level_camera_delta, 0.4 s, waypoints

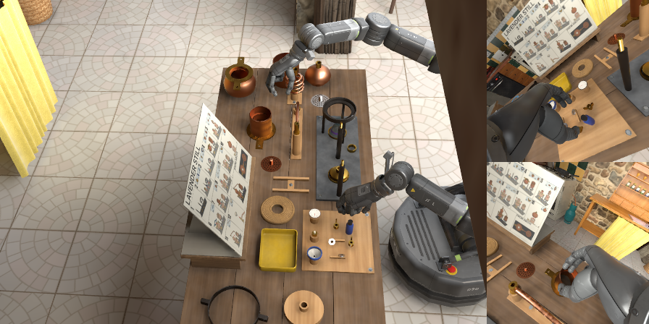R 60 1404 1565, -1 96 -26, -100 -3 -8, 31, tips 15 24 125, 24 69 125, 6 70 126, -10 40 66, -21 39 59. L 270 1497 1096, -3 100 1, 100 3 -7, 49, tips 15 -15 124, 24 -79 125, 7 -79 125, -10 -40 66, -22 -40 59. Base. Camera 1636, -4 75 66, 100 5 0

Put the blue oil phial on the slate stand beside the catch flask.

R500500499500500500501t499500500i500500500r500502498l500500499 L502519507500500500500t500500500i500500499m500500500r500500500l500500500 B500500500
